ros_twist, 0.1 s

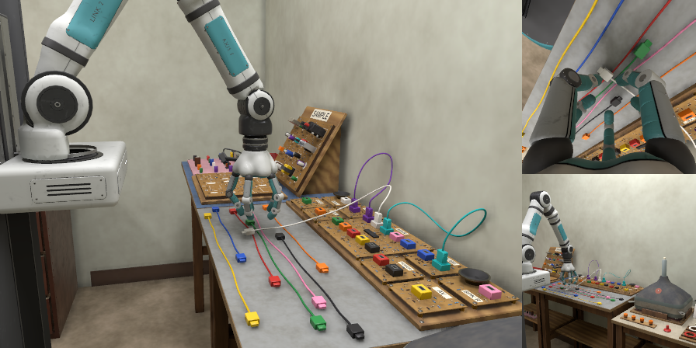R 462 64 65, -1 0 -100, 97 -23 -1, 67, tips 0 -31 147, 30 -10 147, 27 38 147, -27 37 147, -30 -10 147. Base. Camera 237 -888 373, 24 95 -22, 97 -24 0

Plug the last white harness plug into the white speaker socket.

twist: {linear: {x: 0.000, y: 0.000, z: 0.000}, angular: {x: 0.00, y: 0.00, z: 0.00}}
gripper: {position: 0.052}
thumb: {thumb_x: 0.000, thumb_y: 0.000, thumb_z: 0.000}
index: {index_x: 0.000, index_y: 0.000, index_z: 0.000}
middle: {middle_x: -0.020, middle_y: -0.028, middle_z: 0.000}
ring: {ring_x: 0.020, ring_y: -0.028, ring_z: 0.000}
little: {little_x: 0.000, little_y: 0.000, little_z: 0.000}
cmd_vel: {linear: {x: 0.000, y: 0.000}, angular: {z: 0.00}}
